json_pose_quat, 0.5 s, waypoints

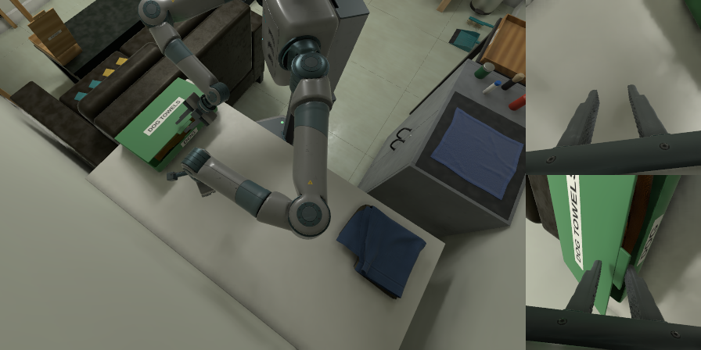R 525 86 134, 68 -9 -73, -53 63 -57, 37. L 479 405 188, 9 -6 -99, 17 -98 7, 46. Base. Camera 366 726 1112, -11 -32 -94, -97 26 3
{"right": {"position": [0.525, 0.086, 0.134], "rotation": [0.314, -0.382, 0.848, -0.192], "gripper": 0.037}, "left": {"position": [0.479, 0.405, 0.188], "rotation": [0.032, 0.995, 0.085, 0.044], "gripper": 0.046}, "base": [0.000, 0.000, 0.000]}

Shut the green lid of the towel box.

{"right": {"position": [0.520, 0.092, 0.090], "rotation": [0.322, -0.386, 0.836, -0.222]}, "left": {"position": [0.478, 0.404, 0.188], "rotation": [0.031, 0.995, 0.088, 0.044]}}
